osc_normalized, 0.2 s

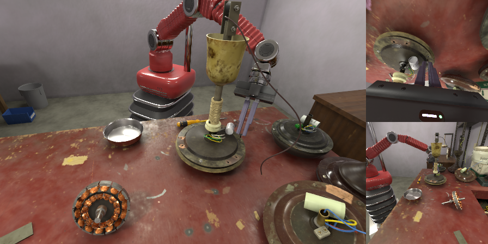R 481 664 97, 57 2 -82, -4 100 -1, 9. Camera 1030 728 479, -73 -39 -57, -50 87 4

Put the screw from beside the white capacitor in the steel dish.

[-0.109, 0.003, 0.064, -0.011, 0.011, 0.001, 0.88]
